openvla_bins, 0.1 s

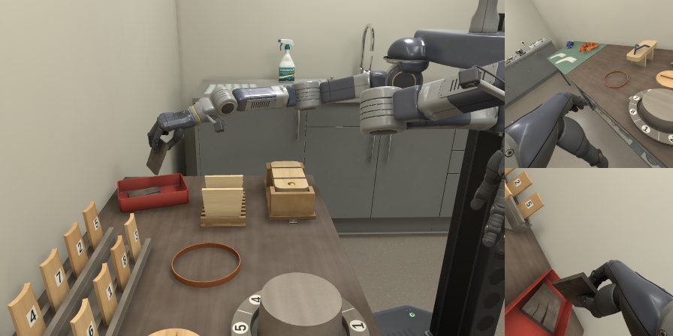R -276 -58 1186, -52 75 40, -78 -24 -58, 5, tips 15 36 124, 23 56 125, 6 56 126, -10 42 56, -22 42 51. L 330 73 570, -25 88 41, 30 -33 89, 96, tips 15 12 123, 21 -106 124, 4 -106 125, -13 -107 122, -28 -104 102. Base. Camera 525, 0 -93 -36

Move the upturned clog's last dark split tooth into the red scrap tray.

123 136 132 126 132 130 0 128 128 128 128 128 128 128 128 128 128 128 128 128 128 128 128 128 128 128 128 128 255 128 128 128 128 128 128 128 128 128 128 128 128 128 128 128 128 128 128
